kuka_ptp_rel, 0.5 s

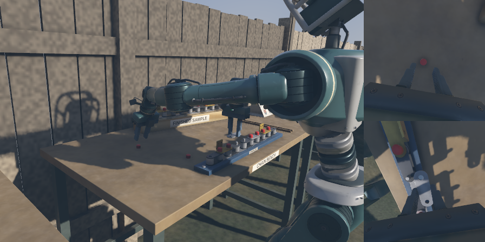R joints 80 28 -89 113 -99 91 -4, 371 -58 88, 0 -1 -100, 100 0 0, 29. L joints 79 25 -87 54 -107 65 28, 675 213 58, 34 -2 -94, -5 -100 0, 40. Torso joints 421. Base. Camera -188 912 417, 65 -72 -25, -74 -67 3

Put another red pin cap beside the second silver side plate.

R: PTP_REL {A1 0.00, A2 -0.03, A3 -0.01, A4 -0.05, A5 0.01, A6 0.00, A7 -0.01}
R: GRIP(0.4)
L: PTP_REL {A1 -0.59, A2 -0.52, A3 0.05, A4 -1.61, A5 -0.24, A6 -1.31, A7 0.40}
